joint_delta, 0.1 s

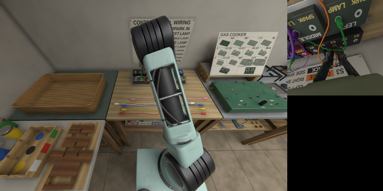R joints -30 39 -25 89 20 20 -2, 729 115 73, 59 0 -81, 0 100 0, 13. Torso joints 293. Base. Camera -4 134 565, 65 0 -76, -1 -100 0

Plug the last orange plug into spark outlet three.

R508516508490503508498487
